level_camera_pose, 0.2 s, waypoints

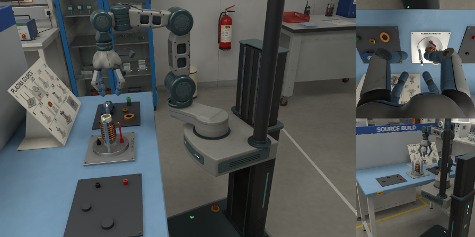R -279 444 1083, 0 100 0, -61 0 -79, 61, tips 0 -40 157, 40 0 157, 0 40 157, -41 0 157. Base. Camera 1552, -1 47 88, 100 3 0
R430611521500600500439500421061t500500500i500500500m500500500r500500500 B500500500

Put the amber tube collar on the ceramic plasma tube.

R432616533500600500438500421057t500501500i499500500m500499500r502500500
